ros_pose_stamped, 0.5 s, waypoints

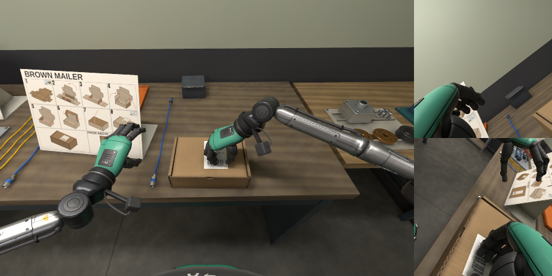R 416 -45 90, 0 -5 -100, 5 100 -5, 25, tips 15 26 124, 21 67 125, 4 66 125, -13 68 121, -27 70 109. L 428 201 151, 73 -12 -67, -66 12 -74, 79, tips 15 0 124, 21 -94 126, 4 -94 126, -13 -95 122, -27 -93 108. Base. Head 0 46. Camera 93 0 551, 68 0 -74, 0 -100 0
right_pose: {position: {x: 0.4164, y: -0.0450, z: 0.0899}, orientation: {x: -0.024, y: -0.999, z: 0.025, w: 0.000}}
right_gripper: {position: 0.0253}
right_thumb: {thumb_x: 0.0149, thumb_y: 0.0263, thumb_z: 0.1244}
right_index: {index_x: 0.0205, index_y: 0.0666, index_z: 0.1246}
right_middle: {middle_x: 0.0038, middle_y: 0.0665, middle_z: 0.1245}
right_ring: {ring_x: -0.0127, ring_y: 0.0680, ring_z: 0.1213}
right_little: {little_x: -0.0274, little_y: 0.0702, little_z: 0.1092}
left_pose: {position: {x: 0.4281, y: 0.2015, z: 0.1508}, orientation: {x: -0.586, y: 0.701, z: -0.309, w: 0.264}}
left_gripper: {position: 0.0792}
left_thumb: {thumb_x: 0.0146, thumb_y: 0.0002, thumb_z: 0.1243}
left_index: {index_x: 0.0211, index_y: -0.0940, index_z: 0.1256}
left_middle: {middle_x: 0.0041, middle_y: -0.0940, middle_z: 0.1258}
left_ring: {ring_x: -0.0129, ring_y: -0.0948, ring_z: 0.1217}
left_little: {little_x: -0.0272, little_y: -0.0926, little_z: 0.1079}
base: {forward: 0.0000, left: 0.0000, turn_left: 0.000}
head: {pan: 0.001, tilt: 0.798}

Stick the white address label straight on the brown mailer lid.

right_pose: {position: {x: 0.4167, y: -0.0471, z: 0.1032}, orientation: {x: -0.024, y: -0.999, z: 0.029, w: 0.003}}
right_gripper: {position: 0.0618}
right_thumb: {thumb_x: 0.0148, thumb_y: 0.0095, thumb_z: 0.1244}
right_index: {index_x: 0.0207, index_y: 0.0929, index_z: 0.1242}
right_middle: {middle_x: 0.0044, middle_y: 0.0915, middle_z: 0.1250}
right_ring: {ring_x: -0.0127, ring_y: 0.0849, ring_z: 0.1214}
right_little: {little_x: -0.0274, little_y: 0.0872, little_z: 0.1093}
left_pose: {position: {x: 0.4281, y: 0.2014, z: 0.1504}, orientation: {x: -0.587, y: 0.701, z: -0.309, w: 0.264}}
left_gripper: {position: 0.0788}
left_thumb: {thumb_x: 0.0147, thumb_y: -0.0007, thumb_z: 0.1243}
left_index: {index_x: 0.0210, index_y: -0.0935, index_z: 0.1255}
left_middle: {middle_x: 0.0041, middle_y: -0.0934, middle_z: 0.1258}
left_ring: {ring_x: -0.0128, ring_y: -0.0947, ring_z: 0.1211}
left_little: {little_x: -0.0278, little_y: -0.0952, little_z: 0.1068}
